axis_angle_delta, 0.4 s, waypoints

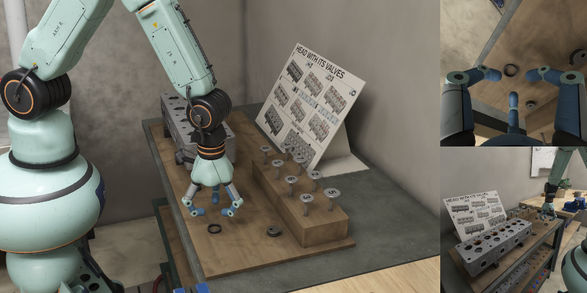R 343 -255 59, 0 1 -100, 98 17 0, 44, tips 0 -30 133, 26 15 133, -26 15 132. Base. Camera 147 -1128 681, 21 86 -45, 97 -26 -4

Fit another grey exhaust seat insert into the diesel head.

position: -0.2 -0.7 -2.7; rotation: -0.35 -0.08 0.93 1.1; gripper: 4.4; thumb: 0.0 0.1 0.0; index: 0.0 0.0 0.0; middle: 0.0 0.0 0.0
base: 0.0 0.0 0.0
